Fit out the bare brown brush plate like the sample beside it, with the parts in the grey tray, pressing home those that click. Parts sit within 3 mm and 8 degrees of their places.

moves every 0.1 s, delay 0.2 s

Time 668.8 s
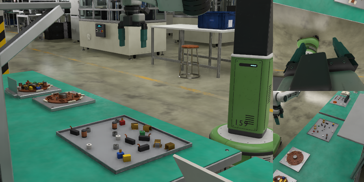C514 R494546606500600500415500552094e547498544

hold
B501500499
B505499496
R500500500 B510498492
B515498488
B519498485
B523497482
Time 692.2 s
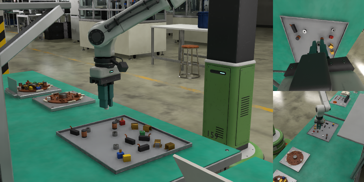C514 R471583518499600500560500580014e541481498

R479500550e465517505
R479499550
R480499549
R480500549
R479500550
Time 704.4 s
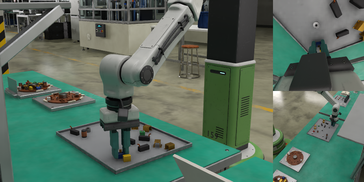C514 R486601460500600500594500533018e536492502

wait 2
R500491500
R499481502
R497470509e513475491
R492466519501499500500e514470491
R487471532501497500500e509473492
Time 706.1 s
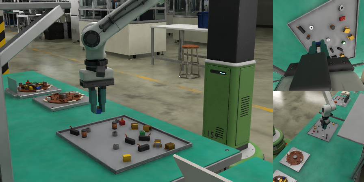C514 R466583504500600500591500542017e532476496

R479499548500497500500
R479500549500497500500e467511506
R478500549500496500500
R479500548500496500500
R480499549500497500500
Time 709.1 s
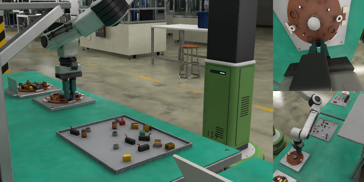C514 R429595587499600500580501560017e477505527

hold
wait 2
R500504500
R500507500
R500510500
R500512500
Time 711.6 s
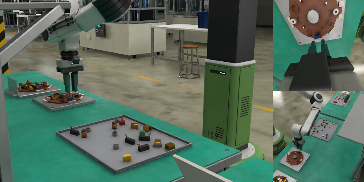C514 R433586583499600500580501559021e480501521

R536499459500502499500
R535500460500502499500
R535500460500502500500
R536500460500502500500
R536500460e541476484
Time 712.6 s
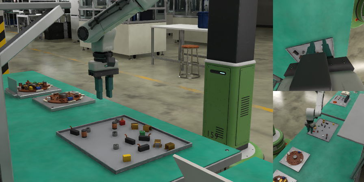C514 R471583540500600500584500554028e525479497

R523519473500501500500e533510507
R514520484e528522511
R505516494e518524511
R500509499e508515507
R500503500
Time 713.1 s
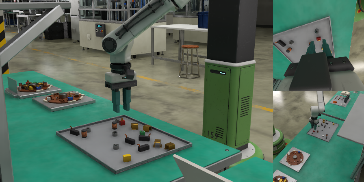C514 R485591524499600501585500552028e544480499

hold
hold
R500504501
R500509501
R500512501500501500500
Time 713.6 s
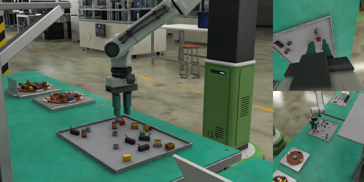C514 R485593524499600501585500552028e546483500

R500513501
R500512501
R500509500
R499505500
hold
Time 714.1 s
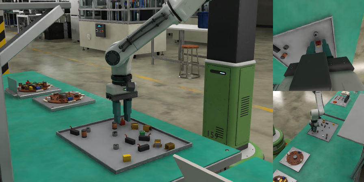C514 R485600524500600501586500552028e545488502

hold
R500499500499500500472
hold
hold
hold
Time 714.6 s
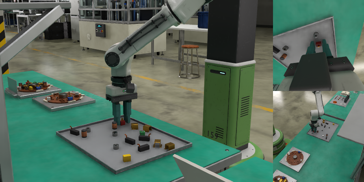C514 R485601524499600500586501551028e544489502

hold
hold
hold
hold
R501491500
R499481501
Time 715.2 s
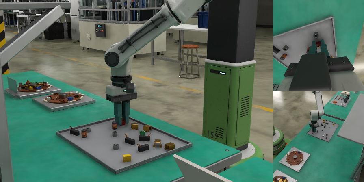C514 R485601524499600500586501551017e544489502

R494471508
R487466516501499500500
R478471527
R471480535500499499500
R467489540500498499500
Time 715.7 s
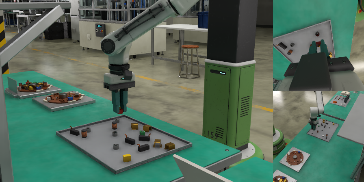C514 R482589527499600500585501552017e544483500

R466494541
R465497541500499501500
R465499541500499501500
R466500541500498500500
R467500541
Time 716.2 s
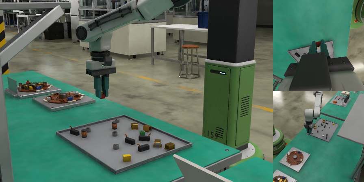C514 R464583548500600500584500554017e525492501

R466500541500499500500
R466500541500499500500e454516523
R466500541500499500500e455513525
R466499541500499501500e458513528
R466499541500498501500e460512531
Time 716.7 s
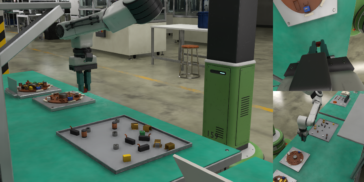C514 R445583571500600500583499556017e500503512

R466500541e460509533
R466500541500499501500e461506535
R466500541500499501500e463504536
R466501540500498501500e465502538
R467503539e468501539
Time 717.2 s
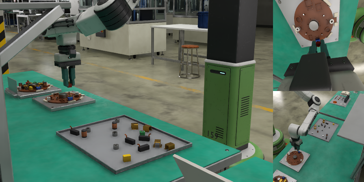C514 R427583593500600500581500558017e477508529

R472509534e475501537
R478514526500499500500e482502532
R487515514
R495513504
R499508499
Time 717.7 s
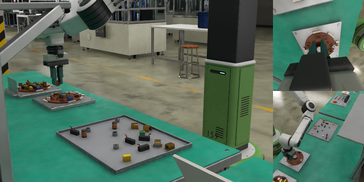C514 R411587612501600500580500560017e461509550

hold
hold
hold
R500500500
R500503500
R500505501
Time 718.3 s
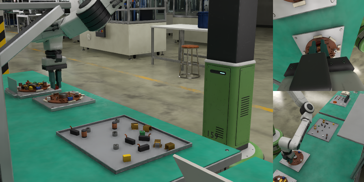C514 R410591613500600500580500560017e461511552

R500505501
R500505500
R500506499
R500506500
R500505501
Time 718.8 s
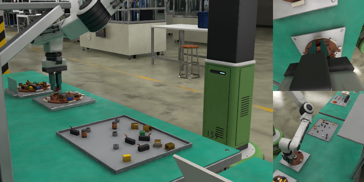C514 R410594614500600500580500560017e461511553

R500505500
R501505499
R501504500
R500502500
hold
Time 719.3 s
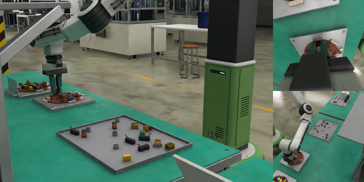C514 R410596613500600500580500560017e462513554

hold
R500505500
R500508500
R500510500
R500512500
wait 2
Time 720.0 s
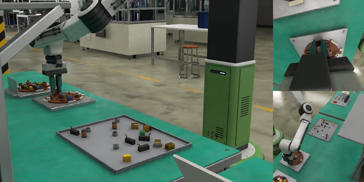C514 R410597614500600500580500560017e462513555

R500506500
R500501500500501501510
R500500500500501501504
R500500500500500500500
hold
hold
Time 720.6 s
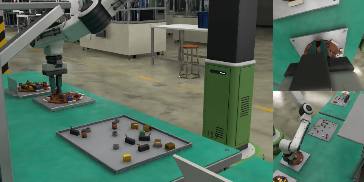C514 R410597614500600500580500560021e462513554

hold
hold
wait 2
R500491500
R502481499e498492490
R508473490500498500500e503491479
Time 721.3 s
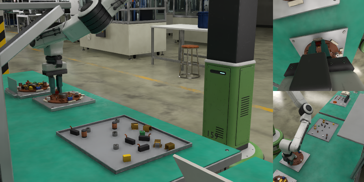C514 R410596614500600500580500560021e462513554

R515471479500497500500e512493469
R523478468500495500500e523497462
R530488461500494499500e531500460
R532495458500493499500e537501461
R532499457500493500500e540501463
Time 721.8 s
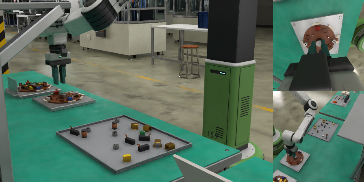C514 R417584603499600500576501565021e467510542

R532500457500493500500e542499465
R533500456500493499500e543497468
R533500456500493499500e544494471
R532500457500493499500e545492473
R532500457500493500500e545490476
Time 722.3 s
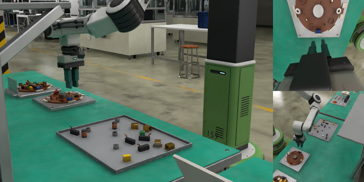C514 R435583579499600500567500574021e489509522

R532500457500493500500
R532500457500493499500
R532500457500494499500
R532500457500494500500
R532500457500493500500
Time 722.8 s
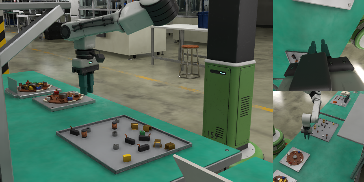C514 R453583556500600501557500582021e515504509

R532500457500493499500
R532500457500493499500
R532500457500493500500
R531499457499493500500
R532500457499493500500
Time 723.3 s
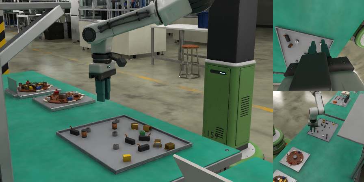C514 R470583532500600501546499589021e540495504

R532500457500493500500e532482502
R532500457500493500500
R532500457500494500500
R532503457500493500500
R531506458500493500500
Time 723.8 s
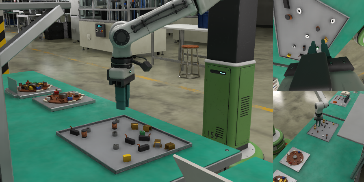C514 R488583509499600500534500594021e559486505

R526514464500494500500
R521519471500496500500
R512520484500498500500
R505516494
R501509500
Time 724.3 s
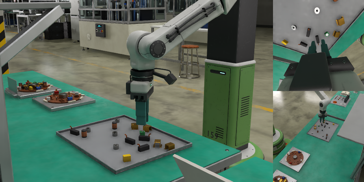C514 R502590489499600501524499597021e568486510

hold
hold
R499504500
R499510500
R500513500
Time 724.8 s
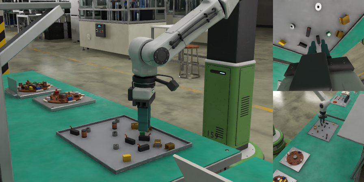C514 R503593489499600500524500597021e568488511

R500513500e494506500
R500512500
R499509500499499500500
R500505501
R500501501500500500500
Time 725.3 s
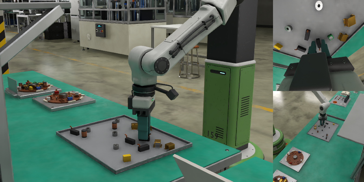C514 R502600489499600500524500597021e565492511

hold
R500499500500500500479
hold
hold
hold
hold
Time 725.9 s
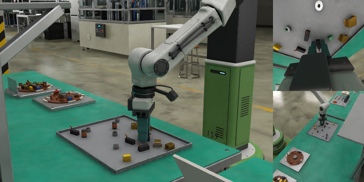C514 R502601489499600500523500597019e565493511

hold
hold
hold
R500491500
R499481501
R494471508500502500500
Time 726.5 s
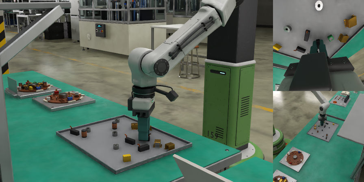C514 R502600489499600500523500597011e565493511

R487465517500504500500
R479470528500505499500
R473480537501507499500e486492490
R469489542501508500500e479499490
R469494543500508500500e475505491
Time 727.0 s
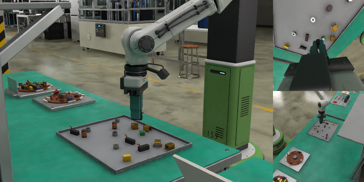C514 R495586498500600500529500596011e567485509

R469497544500508500500
R468498544500508500500
R468500544500508500500
R468500543500509500500
R468499543500509500500
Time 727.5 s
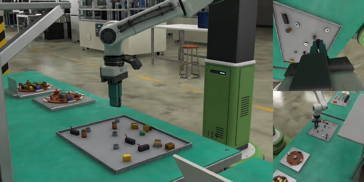C514 R478583522500600500544500590011e553488504

R468499544500508500500
R468500544500508500500
R468500543500508500500e453515506
R468500543500508500500e452514509
R468499544501508501500e452514513
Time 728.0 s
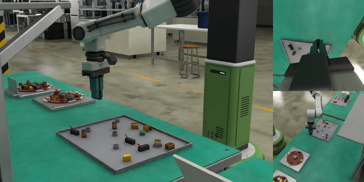C514 R460583545500600500557500582011e530498505

R468499543500508501500
R468500543500508500500
R468500544500509500500
R469500543500509500500
R469501543500508501500
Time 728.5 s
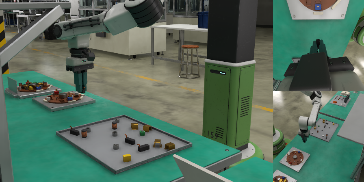C514 R443583569500600500569500572011e504505512

R469503542500507501500
R473508536500507501500e464504528
R479513528500506501500
R488514515
R496513505
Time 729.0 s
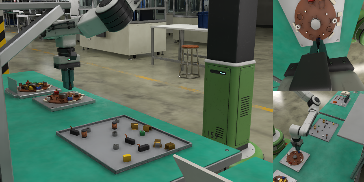C514 R427586591500600499579500561011e481509528

R500507500501500500500
R501502500
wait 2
R500501500
R499503500
R499505500
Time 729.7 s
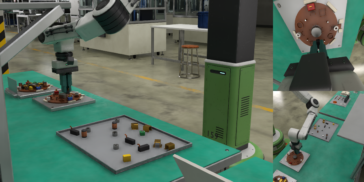C514 R425590593500600500580500560011e478511532

R499505500
R500505500
R500506500
R501506500
R500505500
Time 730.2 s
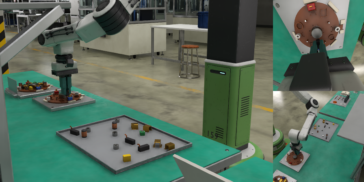C514 R425593593500600500580500560011e478512533

R500505500
R500505500
R500505500
R500504500
hold
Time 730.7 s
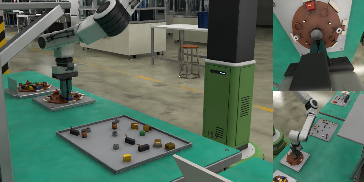C514 R425596593500600500580500560011e478514534

hold
R500500500
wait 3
R500500500500500500510
R500500500500500500504
hold
R500500501
hold
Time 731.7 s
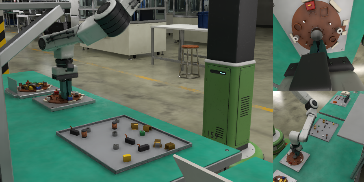C514 R425597593500600500580500560011e478514534

hold
hold
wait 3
R500492500
R501482498
R503473489
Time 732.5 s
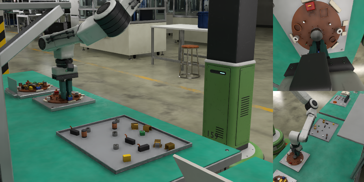C514 R424597593500600500580500560015e478514534

R506470478500498500507
R509477464500497500500
R511487455499496500500
R512494450500496499500e529487472
R513498449500496499500e530487474
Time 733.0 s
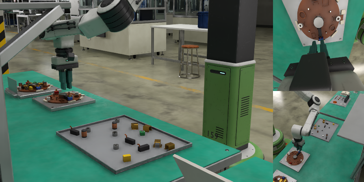C514 R427585584499600500579500562017e483509525

R513500449500496500500e531489477
R513500450500496500500
R513499450500496500500
R513499449500496500500
R513500449499496500500
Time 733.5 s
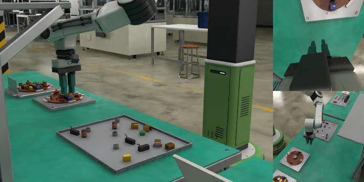C514 R434583556500600500574500568022e500503512

R513500449499496500500
R512500450500496500500
R512501449500496500500e520490492
R513503450500496500500
R513507451500496499500
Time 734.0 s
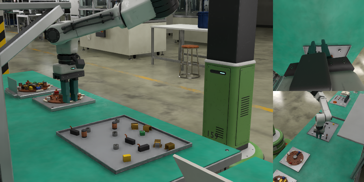C514 R441583529500600500568500573022e516498505

R510514458500496500500
R508519469499497500500
R505519482
R502515494
R500508500
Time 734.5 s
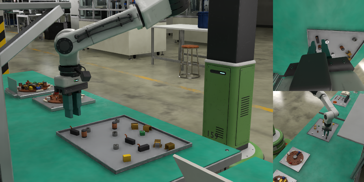C514 R447589505500600500563500578022e523497504

R500502500500500500500
R500500500
hold
R500500501
R500505501
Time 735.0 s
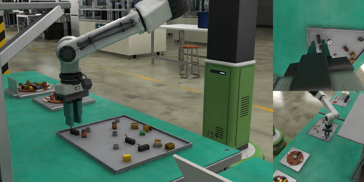C514 R447593503500600500563500578022e522500505

R500510501
R500512501
R500513501e496504503
R500512500
R500509500
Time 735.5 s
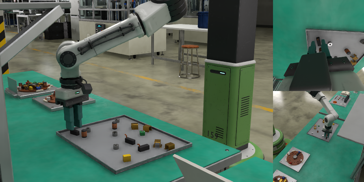C514 R447598504500600500563500578022e521502507

R500504500
hold
R500500500500500500478
hold
hold
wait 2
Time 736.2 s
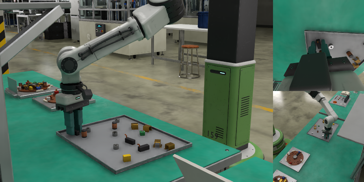C514 R447601504500600500563500578022e520503508

hold
hold
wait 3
R500490500
R500480502
R497470511
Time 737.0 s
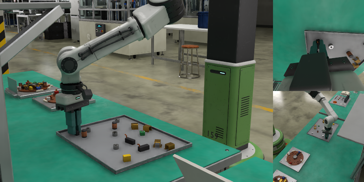C514 R447601504500600500563500578011e520503508

R493465522500501500500
R489470535500502500500e493488494
R486480545500503500500e485494498
R484489551500504500500e479501502
R484494552501504500500e475506506
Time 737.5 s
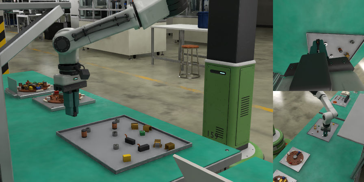C514 R444586513500600499564501577011e521497504

R484497552501504500500e472508509
R483499552500504500500e470509512
R483500553500504500500e468510514
R483500553500503500500e467510516
R484499553501503500500e467510518
